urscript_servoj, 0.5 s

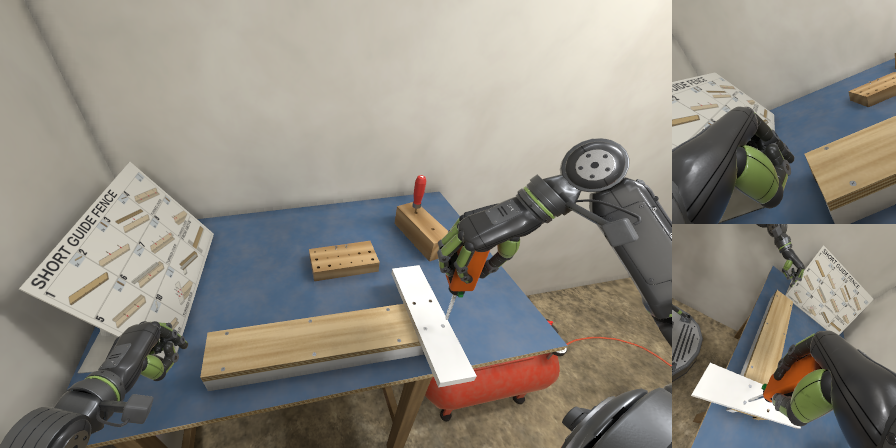R joints -11 62 41 114 104 -101 -47, 310 -401 1057, 3 1 -100, 43 90 2, 24, tips 10 28 123, 22 55 121, 3 78 126, -13 78 122, -29 67 110. L joints 15 30 -31 109 31 -37 24, 507 73 908, 30 -47 -83, -85 26 -46, 0, tips 21 -44 80, 17 -48 124, 6 -44 75, -10 -40 66, -22 -38 59. Torso joints 468. Base. Camera 98 -41 1449, 69 -35 -63, -45 -89 0
servoj([-0.1870, 1.0751, 0.7168, 1.9877, 1.8145, -1.7581, -0.8135]) # right
rq_move(192) # right
set_thumb([0.010, 0.028, 0.123]) # right
set_index([0.022, 0.055, 0.121]) # right
set_middle([0.003, 0.078, 0.126]) # right
set_ring([-0.013, 0.078, 0.122]) # right
set_little([-0.029, 0.067, 0.110]) # right
servoj([0.2574, 0.5244, -0.5357, 1.9107, 0.5444, -0.6526, 0.4105]) # left
rq_move(255) # left
set_thumb([0.021, -0.044, 0.080]) # left
set_index([0.017, -0.048, 0.124]) # left
set_middle([0.006, -0.044, 0.075]) # left
set_ring([-0.010, -0.040, 0.066]) # left
set_little([-0.022, -0.038, 0.059]) # left
set_torso([0.468])
set_base([0.000, 0.000, 0.0000])

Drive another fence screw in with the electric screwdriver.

servoj([-0.1337, 1.1332, 0.6172, 1.9380, 1.8211, -1.6966, -0.8187]) # right
rq_move(232) # right
set_thumb([0.015, 0.068, 0.103]) # right
set_index([0.020, 0.043, 0.116]) # right
set_middle([0.005, 0.055, 0.119]) # right
set_ring([-0.012, 0.071, 0.121]) # right
set_little([-0.026, 0.068, 0.110]) # right
servoj([0.2577, 0.5242, -0.5364, 1.9084, 0.5451, -0.6512, 0.4096]) # left
set_thumb([0.022, -0.044, 0.080]) # left
set_index([0.017, -0.047, 0.125]) # left
set_middle([0.006, -0.043, 0.075]) # left
set_ring([-0.010, -0.040, 0.067]) # left
set_little([-0.022, -0.038, 0.060]) # left
set_base([0.000, 0.000, 0.0003])
